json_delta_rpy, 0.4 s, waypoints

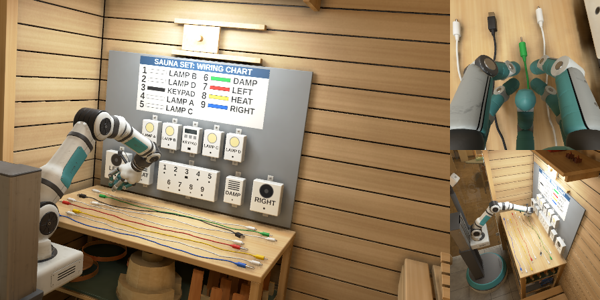R 707 167 64, 8 66 -74, 51 -67 -54, 25, tips 0 -24 147, 24 -8 147, 9 13 147, 13 -17 93, -15 -5 147. Base. Camera -893 -927 609, 92 35 -17, 37 -92 11

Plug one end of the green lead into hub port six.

{"arm": {"position": {"x": 4.0, "y": 42.2, "z": -26.7}, "rotation": {"roll": 0.2, "pitch": -0.3, "yaw": 5.2}, "thumb": {"thumb_x": 0.0, "thumb_y": -1.0, "thumb_z": 0.8}, "index": {"index_x": 0.1, "index_y": 0.2, "index_z": 0.3}, "middle": {"middle_x": 0.1, "middle_y": -0.3, "middle_z": 0.6}, "ring": {"ring_x": 0.0, "ring_y": 0.1, "ring_z": 0.4}, "little": {"little_x": -0.6, "little_y": -0.1, "little_z": 0.4}}, "base": {"forward": 0.1, "left": 0.2, "turn_left": 0.0}}
